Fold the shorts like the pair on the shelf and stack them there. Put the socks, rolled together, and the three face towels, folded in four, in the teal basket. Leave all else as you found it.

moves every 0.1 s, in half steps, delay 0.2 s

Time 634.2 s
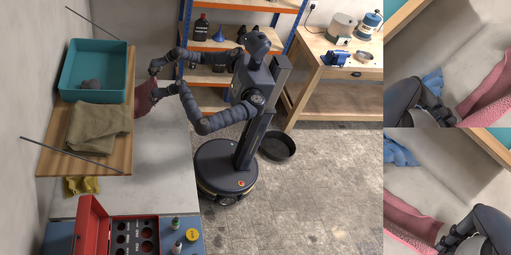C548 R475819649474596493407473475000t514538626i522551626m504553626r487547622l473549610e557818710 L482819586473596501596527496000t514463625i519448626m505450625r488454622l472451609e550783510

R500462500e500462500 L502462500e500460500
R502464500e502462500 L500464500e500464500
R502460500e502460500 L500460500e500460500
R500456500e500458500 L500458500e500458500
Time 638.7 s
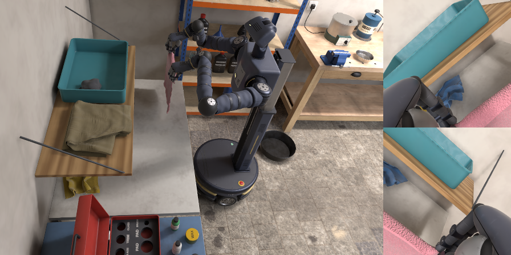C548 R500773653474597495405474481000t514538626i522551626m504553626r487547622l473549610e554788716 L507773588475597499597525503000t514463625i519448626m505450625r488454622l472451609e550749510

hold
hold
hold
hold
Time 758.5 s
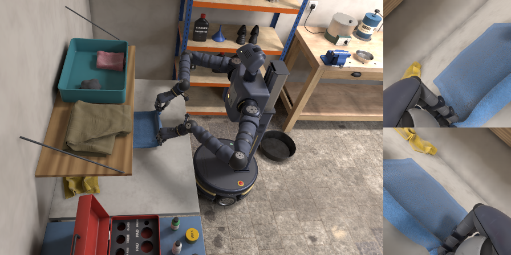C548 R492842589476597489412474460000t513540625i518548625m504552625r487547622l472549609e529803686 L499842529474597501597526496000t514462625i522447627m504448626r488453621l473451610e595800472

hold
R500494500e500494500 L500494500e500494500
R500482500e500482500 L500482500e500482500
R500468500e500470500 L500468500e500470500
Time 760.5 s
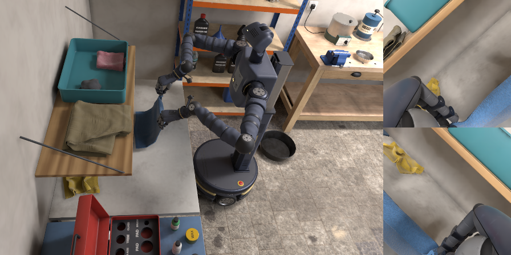C548 R492805589476597489412474460000t513540625i518548625m504552625r487547622l472549609e529768686 L499805529474597501597526496000t514462625i522447627m504448626r488453621l473451610e595765472

R500478500e500472500 L502478500e500470502
R500490500 L500490500
hold
hold
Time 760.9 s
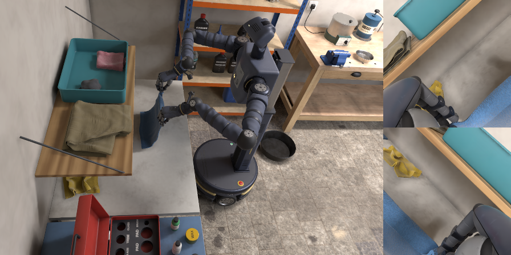C548 R492800589476596489412474460000t513540625i518548625m504552625r487547622l472549609e529762686 L499800528474597501597526496000t514462625i522447627m504448626r488453621l473451610e595759472

hold
hold
hold
hold
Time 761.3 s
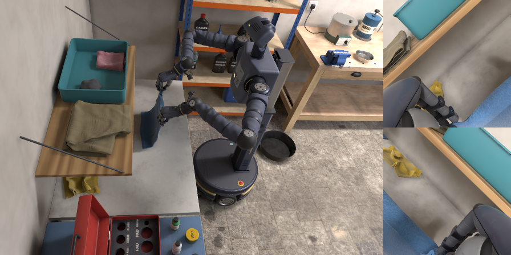C548 R492801589476597489412474460000t513540625i518548625m504552625r487547622l472549609e529762686 L499800529474597501597526496000t514462625i522447627m504448626r488453621l473451610e595759472

hold
hold
hold
hold
R503494504 L503494504
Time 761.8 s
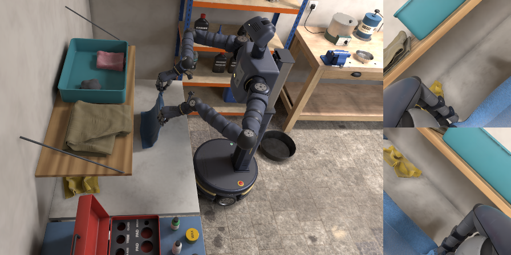C548 R492800589476597489412474460000t513540625i518548625m504552625r487547622l472549609e529762686 L499800529474597501597526496000t514462625i522447627m504448626r488453621l473451610e595759472

R504488509 L506488509
R507476519500498500500 L509476519
R511468526 L513468526500498500500
R514466530500498500500 L513466528
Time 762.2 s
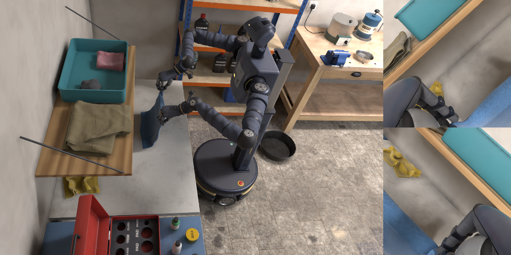C548 R493799591476596489412474460000t513540625i518548625m504552625r487547622l472549609e530761688 L500799530474597501597526496000t514462625i522447627m504448626r488453621l473451610e595758472

R514468530 L514468530
R514468530500498500500 L514468530
R514472530 L514472532500498500500
R514474534502496500500e517480536 L514474532
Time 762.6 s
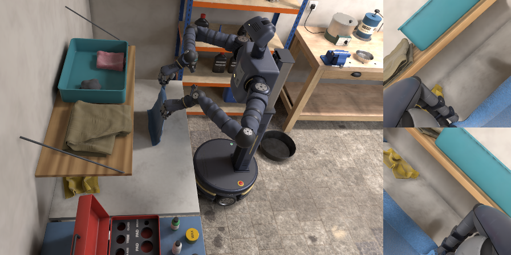C548 R495792597476596488413473459000t513540625i518548625m504552625r487547622l472549609e532757695 L503792536474597501597526496000t514462625i522447627m504448626r488453621l473451610e591757473

R514476534 L514474534
R514478534 L514478532
R514482534500498498500 L514482534
R513482536 L514482534500498500500
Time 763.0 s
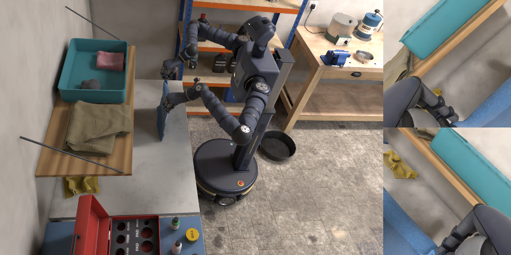C548 R498786604476597489414474457000t513540625i518548625m504552625r487547622l472549609e536754702 L506786543474597501597526498000t514462625i522447627m504448626r488453621l473451610e587754475

R513484538500498500500 L515484536
R515484538 L515484538
R517484538500498500500 L515484538
R515486540 L517486538
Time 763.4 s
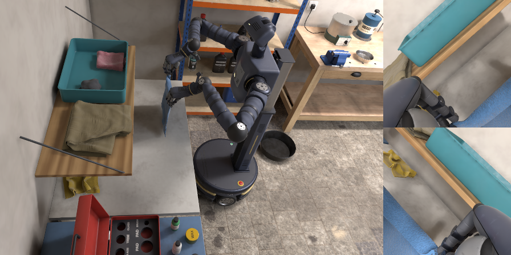C548 R501783612477597488414474456000t513540625i518548625m504552625r487547622l472549609e541753710 L509783550474597500597526498000t514462625i522447627m504448626r488453621l473451610e581753478

R515486540 L517488538500498500500
R515488540500498500500 L515488540
R516490542e538492540 L516490542e466484524
R516492544 L516492542e466484526
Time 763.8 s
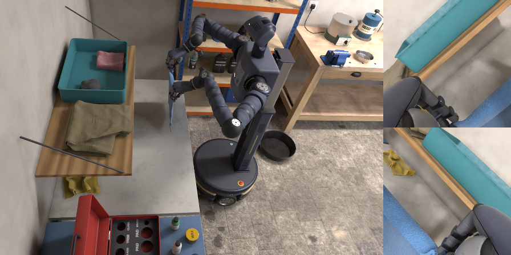C548 R505780620477597488415474455000t513540625i518548625m504552625r487547622l472549609e547753718 L512780558474597500597526499000t514462625i522447627m504448626r488453621l473451610e574751482

R516492542 L515492540e467484528
R512496532502498498500 L512494530
R507498519 L507498519
R503500508 L503500508
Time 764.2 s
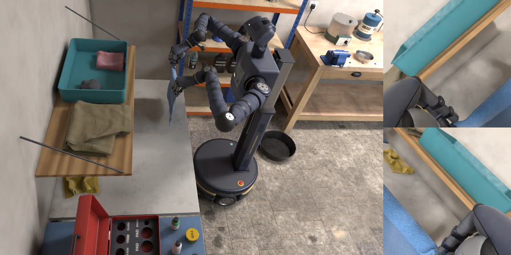C548 R508778629477597488415474454000t513540625i518548625m504552625r487547622l472549609e555752726 L515778567474596500596526499000t514462625i522447627m504448626r488453621l473451610e567747488

hold
hold
hold
hold
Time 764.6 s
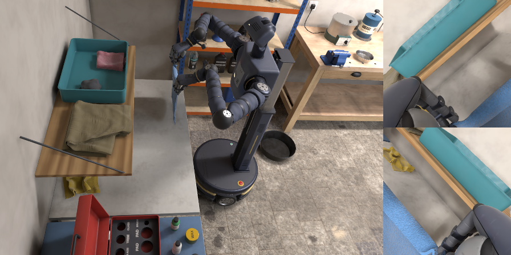C548 R508778631478597488415475453000t513540625i518548625m504552625r487547622l472549609e556752727 L516778569474597500597526499000t514462625i522447627m504448626r488453621l473451610e566747489

hold
hold
R500498500500500502500
hold
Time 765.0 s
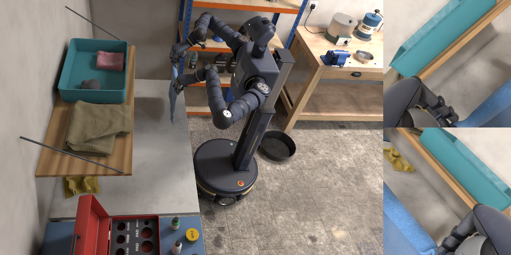C548 R508778631478597488415475454000t513540625i518548625m504552625r487547622l472549609e556752727 L516778569474597500597526499000t514462625i522447627m504448626r488453621l473451610e566747489

hold
R500500500
hold
hold
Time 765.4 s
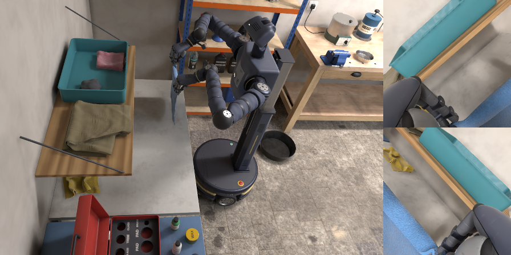C548 R508778631477597488415474453000t513540625i518548625m504552625r487547622l472549609e556752727 L516778569474597500597526499000t514462625i522447627m504448626r488453621l473451610e566747489

hold
hold
hold
hold
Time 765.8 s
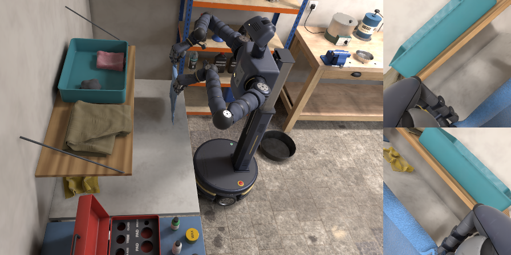C548 R508778631477597488415474454000t513540625i518548625m504552625r487547622l472549609e556752727 L516778569474597500597526499000t514462625i522447627m504448626r488453621l473451610e566747489

hold
hold
hold
hold
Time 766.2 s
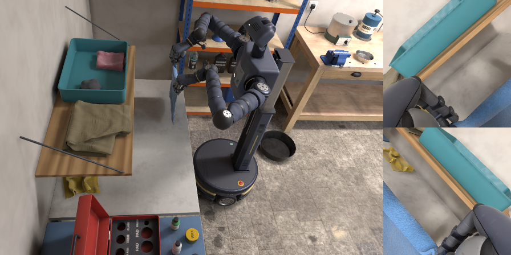C548 R508778631477597488415474453000t513540625i518548625m504552625r487547622l472549609e556752727 L516778569474597500597526499000t514462625i522447627m504448626r488453621l473451610e566747489

hold
hold
R500506500 L500506500
R500512500498500500500 L500514500
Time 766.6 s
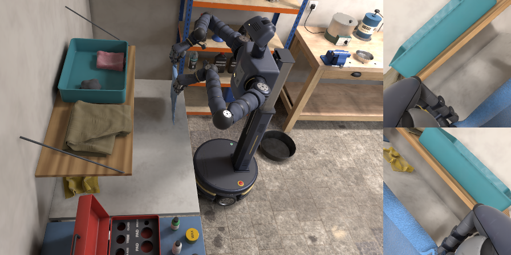C548 R508778631477597488415474453000t513540625i518548625m504552625r487547622l472549609e556752727 L516778569474597500597526499000t514462625i522447627m504448626r488453621l473451610e566747489

R500524500 L500524500
R498532500 L500532500500498500500
R494536501 L496536499
R490536500 L490536500
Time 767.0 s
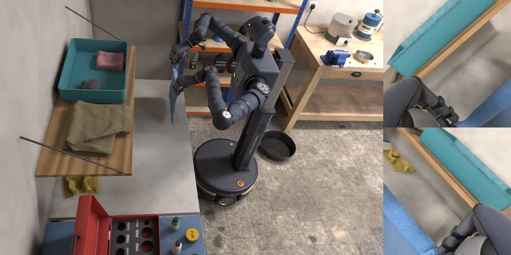C548 R508783631477596487415474454000t513540625i518548625m504552625r487547622l472549609e557754727 L516783569474597500597526500000t514462625i522447627m504448626r488453621l473451610e566750489

R482534499 L481534497
R475530496 L475532496
R473528497 L473528495
R471526495 L471524497
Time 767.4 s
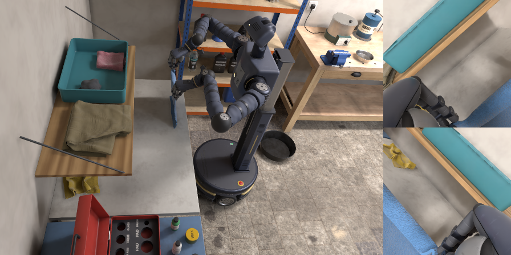C548 R505789631477596487415474454000t513540625i518548625m504552625r487547622l472549609e556758727 L513789568474597500597526500000t514462625i522447627m504448626r488453621l473451610e566755489

R471524495 L471524497
R469520497 L469522495e498504500
R467520498e490504492 L467520496
R467520496e488502488 L467518496
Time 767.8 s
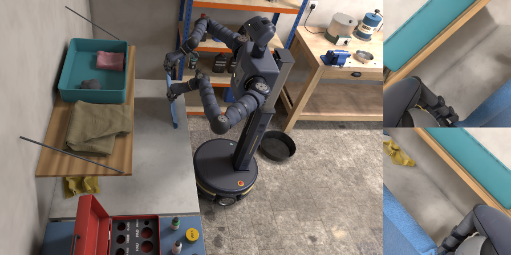C548 R498795630477597487415474454000t513540625i518548625m504552625r487547622l472549609e554760725 L506796567474597500597526500000t514462625i522447627m504448626r488453621l473451610e565757489

R467520496 L467520496
R467520496 L469522495
R467522498 L469522497
R469522497 L469522497
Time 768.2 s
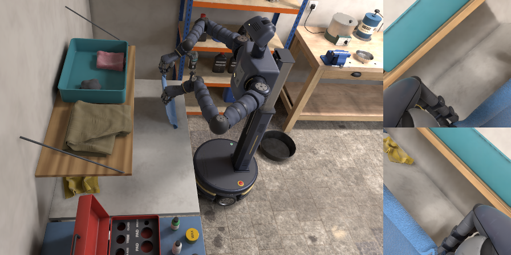C548 R492799629477597487415474454000t513540625i518548625m504552625r487547622l472549609e551762722 L499799567474597500597526500000t514462625i522447627m504448626r488453621l473451610e564759490

R471524497 L471524497
R471524495 L471526495
R471524495 L471524495
R471524497 L471526495
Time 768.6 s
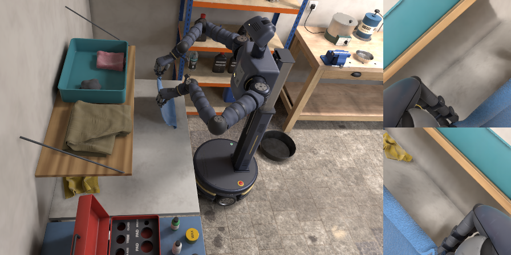C548 R485804628477597487415474454000t513540625i518548625m504552625r487547622l472549609e549764719 L493804566474597500597526500000t514462625i522447627m504448626r488453621l473451610e562762492

R471526497 L471526497
R471526497 L471526497
R471526497 L473526497
R473526497 L473526497
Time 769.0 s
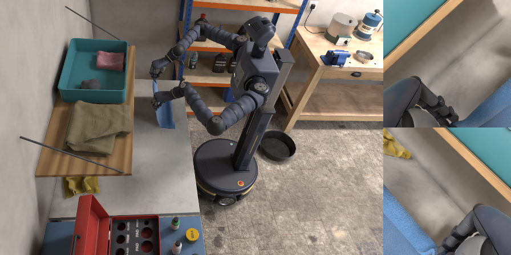C548 R478810627477597487415474454000t513540625i518548625m504552625r487547622l472549609e547767717 L486810565474597500597526500000t514462625i522447627m504448626r488453621l473451610e561765494

R473526497e489506486 L473526497
R473528497e487504482 L473528497500500498500
R473528497502500498500 L475528496501500496500
R475530498 L475530496501500496500e490504512
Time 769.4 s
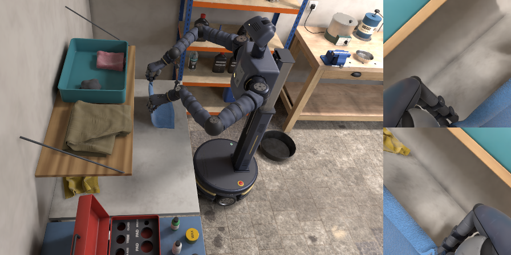C548 R472816626477597487415474454000t513540625i518548625m504552625r487547622l472549609e544768713 L480816564474597500597526500000t514462625i522447627m504448626r488453621l473451610e559768496

R477530496503500495500 L475530496499500496500
R477528498503500495500 L477528498499500496500
R481520497 L484522499
R490514500502500498500 L489514498502500498500
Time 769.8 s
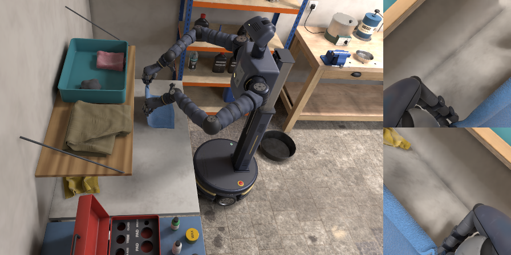C548 R467822626480597489415477453000t513540625i518548625m504552625r487547622l472549609e541770709 L475822564478598500598522500000t514463625i522447626m504448626r488453621l473451610e557769499

hold
R498500500 L500500500500500500500
R500500500
hold
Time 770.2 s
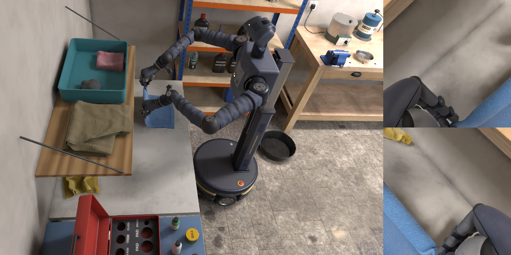C548 R465825626482598490414479453000t513540625i518548625m504552625r487547622l472549609e541771708 L473825563480598501598520500000t514463625i522447626m504448626r488453621l473451610e556770500

hold
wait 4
R504502501 L504500499
R510504500 L508504501
R518508501502502498500 L515508503500500498500
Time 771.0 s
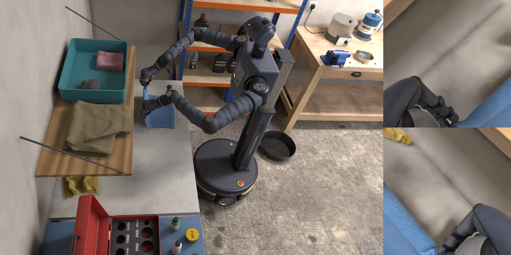C548 R466825626481598490414479453000t513540625i518548625m504552625r487547622l472549609e541771708 L473825563479598500598521500000t514463625i522447626m504448626r488453621l473451610e556770500

R525512504501502496500 L523512504499500496500
R527514503501500496500 L527514501499500494500
R529514503503500495500 L527514503499500494500
R529514503503500495500 L527512503499500494500
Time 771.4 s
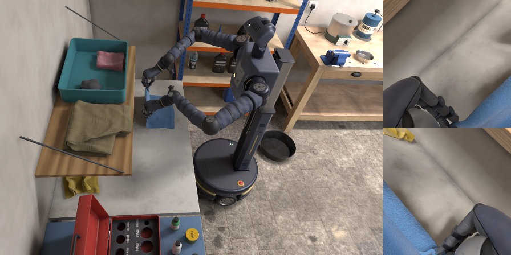C548 R470827626483598491414481453000t513540625i518548625m504552625r487547622l472549609e542772709 L477828564482598500598518500000t514463625i522447626m504448626r488453621l473451610e557771499

R529514503503500495500 L529514503501500494500
R529514503503500495500 L529514503501498494500
R531514501503500493500 L529512503499498494500e503498495
R529514503503500493500 L529512503499498494500e503496495
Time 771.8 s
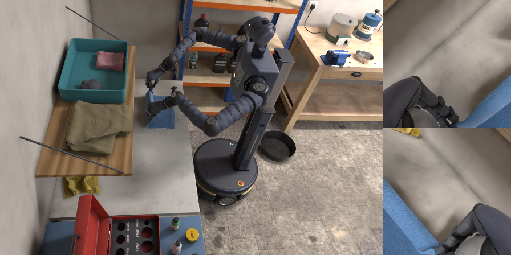C548 R476830627487599493413485453000t513540625i518548625m504552625r487547622l472549609e544773711 L484831565486599500599514500000t514463625i522447626m504448626r488453621l473451610e559772498

R529514503503498493500 L529512505501498494500
R529514503503500493500 L529514505501500494500
R529514503503500493500 L529514503501500492500
R529514503503498493500 L529514501501500492500
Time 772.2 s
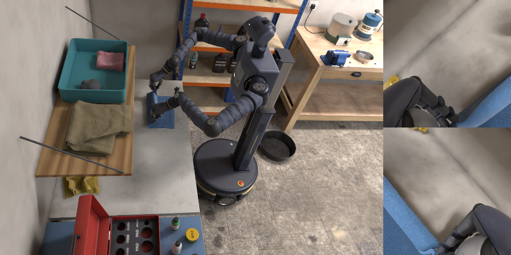C548 R483834628492600495412490453000t513540625i518548625m504552625r487547622l472549609e545774712 L490833566490600500599510501000t514463625i522447626m504448626r488453621l473451610e560772497

R529514503505498493500e501492504 L529514503501500492500
R529514503505498493500e500494502 L529516503498500490500
R527512503505498493500 L527516503498500490500
R527516503504496491500 L527514503500500490500
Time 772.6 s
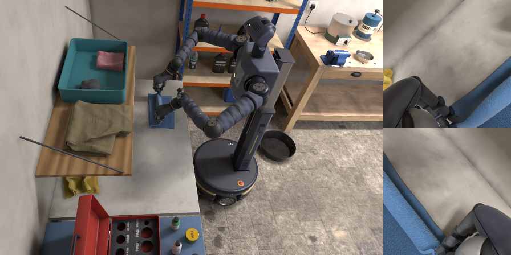C548 R489837628496600498413496451000t513540625i518548625m504552625r487547622l472549609e545773713 L496837566496600500600504501000t514463625i522447626m504448626r488453621l473451610e561773496

R527516503504496491500 L527514503500500490500
R527516503504498491500 L527516503501500492500
R527516503504498491500 L527516503501500492500
R527516503504496491500 L527516501500500490500
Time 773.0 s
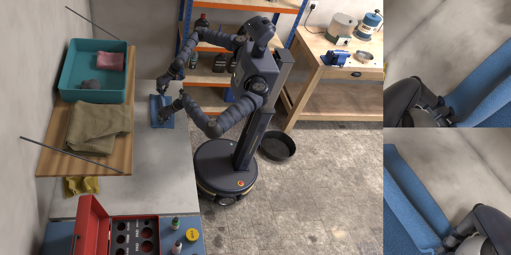C548 R495840629503600501414503450000t513540625i518548625m504552625r487547622l472549609e546774714 L502840567503600500600497501000t514463625i522448626m504448626r488453621l473451610e561775496

R525516504505498493500 L525516502500500490500e498496500
R519514503505498495500 L519514503501500492500e498498500
R512508500 L513508502
R506502499502500498500 L506504501500500498500
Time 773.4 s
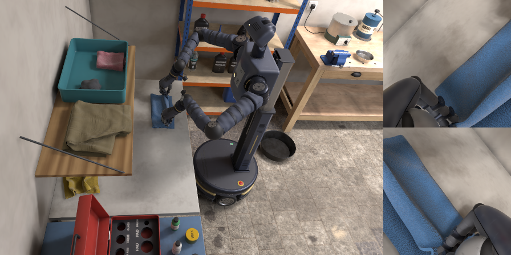C548 R500843630508600505415509448000t513540625i518548625m504552625r487547622l472549609e546774714 L508843567510600500600490501000t514463625i522448626m504448626r488453621l473451610e561775496

hold
hold
hold
R500500500 L500500500499500496500
R500502500 L502500500499500494500
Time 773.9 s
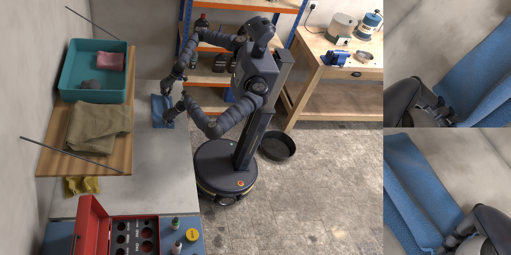C548 R501844630509599506415510448000t513540625i518548625m504552625r487547622l472549609e546774714 L508844568511599500599489501000t514463625i522448626m504448626r488453621l473451610e561775496

R502504500 L502504500500500488500
R504506501 L502506500501500484500
R504508501 L504506499501500486500
R502510502500498500500 L504506499500500490500
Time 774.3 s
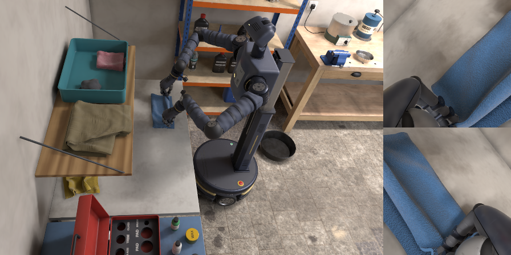C548 R502844630509599506415510448000t513540625i518548625m504552625r487547622l472549609e546775714 L509845568519598500598481501000t514463625i522448626m504448626r488453621l473451610e560775497

R502508502 L502506500499500494500
R502508502498500500500 L502508500
R502508500496500503500 L502510502
R502510502497500505500 L502510500501500504500
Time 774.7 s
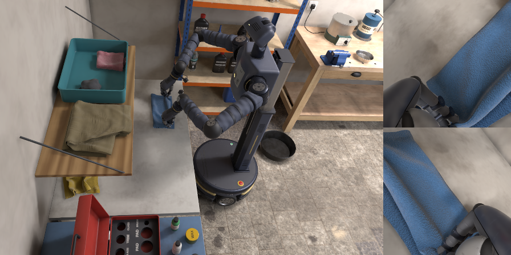C548 R502846630509599506416510447000t511541624i518548625m504551625r487547622l472549609e547776714 L510846567523597500597477501000t514463625i522448626m504448626r488453621l473451610e560775497

R504510501495500507500 L502510498500500510500
R504510501496500509500t506519493i502493497m500497498r500504500l500504500 L502510498500500512500
R502506502496500509500t506522491i502488495m500496498r500500499l501500500 L502508500500500512500
R500506502r500499500l500499500 L500506500499500508500
